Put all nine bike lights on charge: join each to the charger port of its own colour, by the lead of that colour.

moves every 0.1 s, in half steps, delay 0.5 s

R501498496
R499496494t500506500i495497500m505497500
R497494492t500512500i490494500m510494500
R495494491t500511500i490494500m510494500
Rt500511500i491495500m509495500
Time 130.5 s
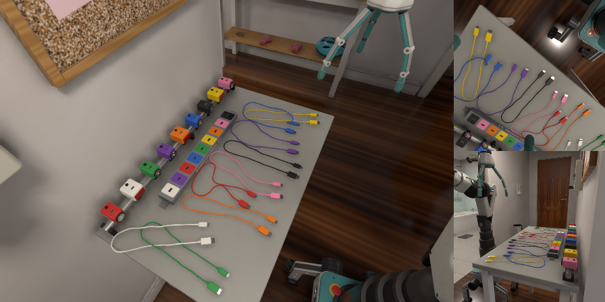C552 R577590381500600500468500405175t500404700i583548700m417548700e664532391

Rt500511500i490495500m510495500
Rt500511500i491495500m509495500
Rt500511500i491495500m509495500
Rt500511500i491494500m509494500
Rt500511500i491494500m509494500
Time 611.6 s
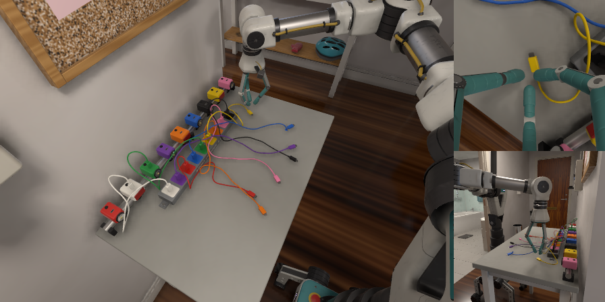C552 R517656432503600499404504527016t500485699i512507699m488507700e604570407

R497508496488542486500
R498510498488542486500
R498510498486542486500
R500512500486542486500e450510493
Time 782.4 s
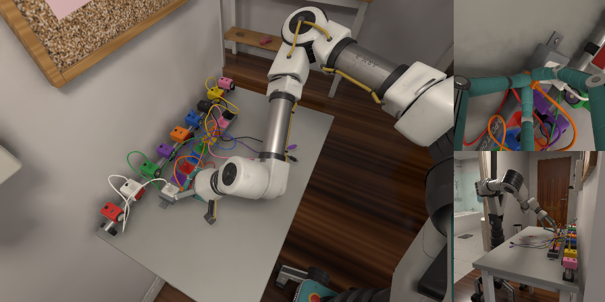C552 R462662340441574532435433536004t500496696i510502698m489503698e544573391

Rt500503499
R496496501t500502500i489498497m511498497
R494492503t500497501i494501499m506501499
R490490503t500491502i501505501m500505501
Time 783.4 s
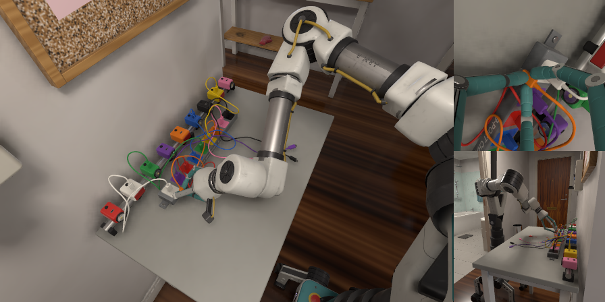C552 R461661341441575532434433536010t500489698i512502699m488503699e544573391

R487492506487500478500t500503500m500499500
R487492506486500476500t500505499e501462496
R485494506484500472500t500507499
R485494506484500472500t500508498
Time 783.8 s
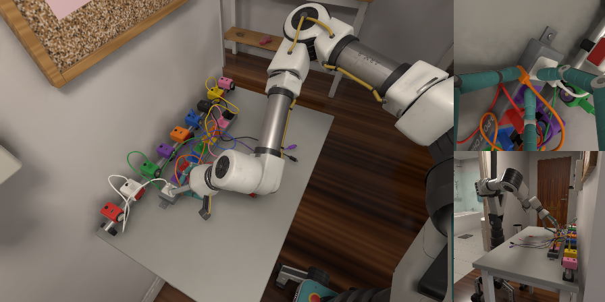C552 R459660342443576531433435536022t500481700i514509700m486509699e545572391

R487494506484502474500t500510498
R488494504489500479500t500511497
R492496501494500489500t500512497
Rt500513497
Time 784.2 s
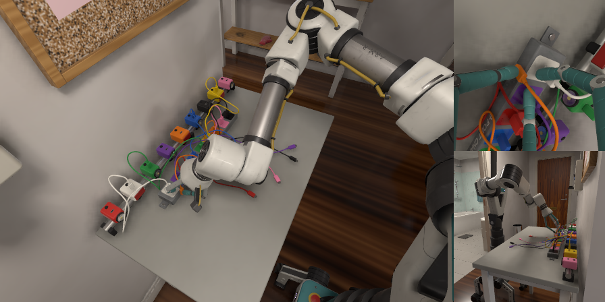C552 R458660342454585525425448541022t500479701i513508700m486508699e545567391

Rt500514496
Rt500515496
Rt500515496
Rt500516496
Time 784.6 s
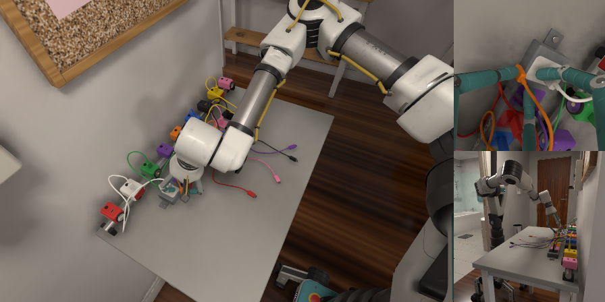C552 R458660342468593517418463544022t500479701i513508700m486508699e544562389

hold
Rt500516495
Rt500516495
Rt500517495
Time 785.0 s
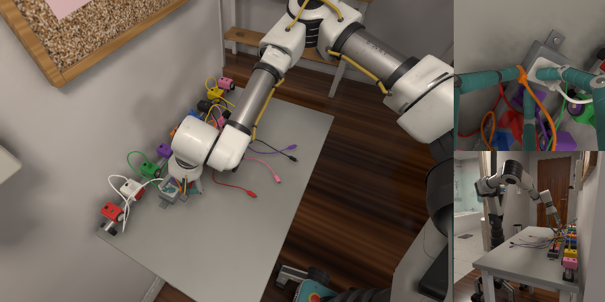C552 R458660342469594517418465545021t500481700i513508700m486508699e544562389

hold
Rt500517495
hold
Rt500515496
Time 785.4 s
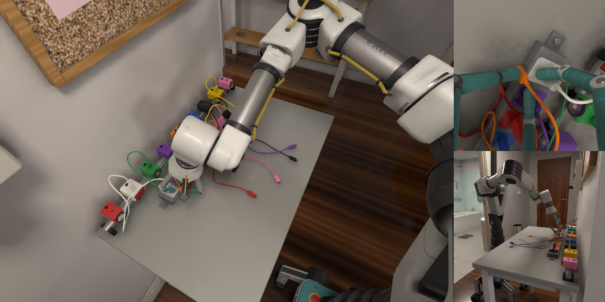C552 R458660342469594517418465545020t500482700i513508700m486508699e544561389

hold
hold
hold
Rt500513497
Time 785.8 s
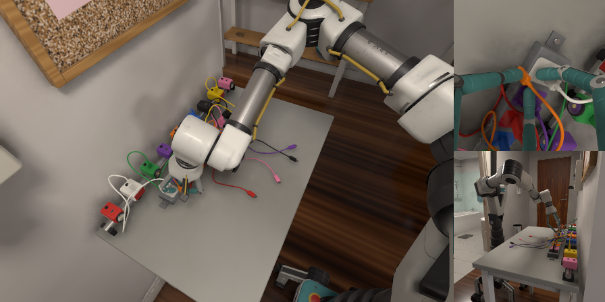C552 R458659342469594516418465545018t500485699i513508700m486508699e544561389

hold
hold
hold
Rt500513497
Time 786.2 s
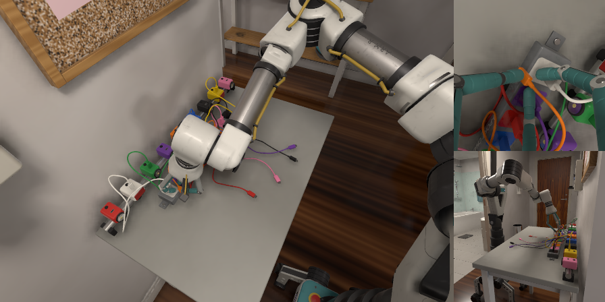C552 R458659342469594516418465545017t500486699i513508700m486508699e544561389

Rt500512497
R491502507498500502500
R491500509492500503500t500511497
R492500511490502503500t500503499i496497500m504498500
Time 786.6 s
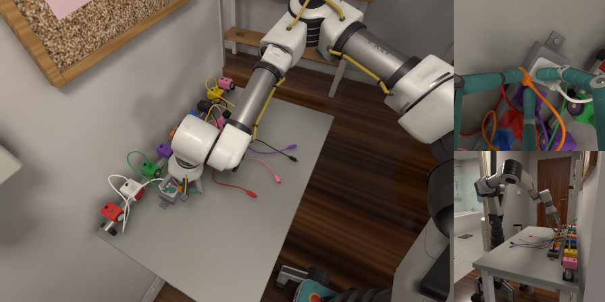C552 R458659342469594516418465545018t500486699i513508700m486508699e544561389

R492500511492502503500t500501500
R493502507t500501500i495497500m504498500
Rt500501500i495497500m504498500
Ri495497500m504498500
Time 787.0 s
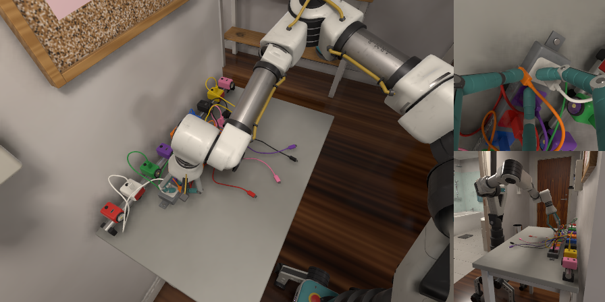C552 R458659342469594515418466545018t500485699i513508700m486508699e544561389

Ri495497500m504498500
Rt500503499m504498500
Rm504497500
Rt500512496i490495495m509495496
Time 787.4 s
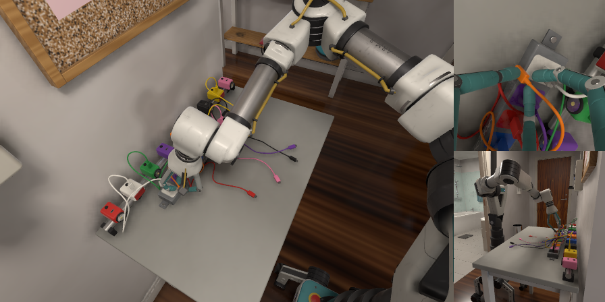C552 R458659343469594511418467547014t500481700i508505700m491505699e546562391

hold
Rt500511497
hold
hold
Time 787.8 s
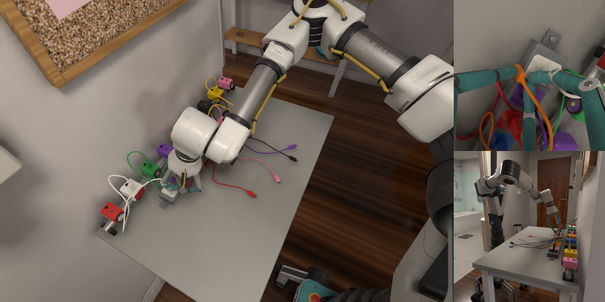C552 R457659343468594511418467547010t500477701i505502700m494503700e546562391

hold
R498498500
hold
R500498500
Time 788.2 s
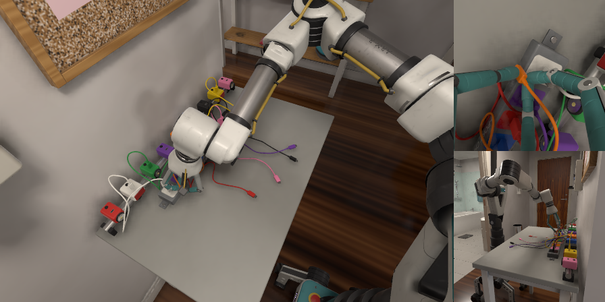C552 R457659343468594511418467547007t500479699i503500699m495501699e546562391

R502498498
R504498497
R506498497
R507498495
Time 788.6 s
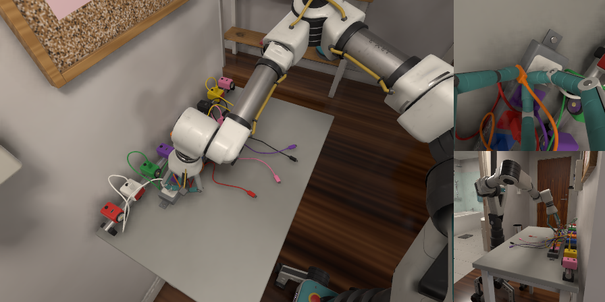C552 R458659343468594511418467547007t500480699i503500699m495501699e546562391

R507496495
R509494493
R509492493t500507498i490495496m510496496
R511488492t500508497i489494495m511495495
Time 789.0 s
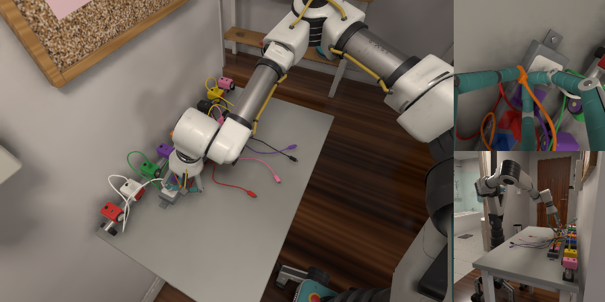C552 R458659343468594511418467547006t500481699i503500699m495501699e547562391

R511484492t500509497i487494494m512494494
R511486492t500510497i486493494m514494494
R507490493t500511497i485492493m515493494
Rt500512496i483491492m516492493
